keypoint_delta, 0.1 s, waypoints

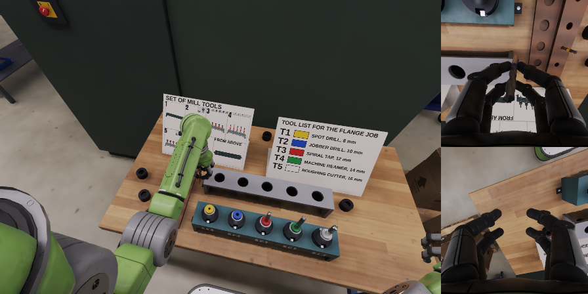R 598 646 122, -1 100 0, -88 0 48, 40, tips 19 -28 147, 18 28 147, -18 28 146, -18 -28 146. L -75 707 432, -1 100 2, -98 -1 21, 5, tips 19 10 147, 18 -12 147, -18 -7 146, -18 4 146. Base. Camera 885, 0 79 62, 100 0 0

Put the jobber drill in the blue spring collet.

R500501500503499497495499502t500499499i500500500m500500500 L540490461505500497495500499t500494498i500510496m500508497r500494497 B500500500
